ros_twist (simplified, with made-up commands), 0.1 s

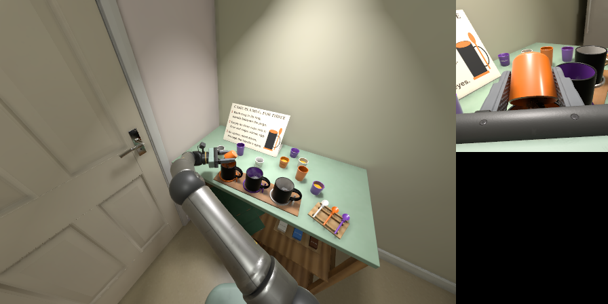R 625 109 153, 6 -100 0, -100 -6 0, 51. Camera 18 148 668, 78 -2 -63, -3 -100 0

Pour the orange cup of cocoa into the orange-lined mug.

twist: {linear: {x: 0.002, y: 0.015, z: -0.002}, angular: {x: -0.48, y: -0.03, z: 0.00}}
gripper: {position: 0.041}
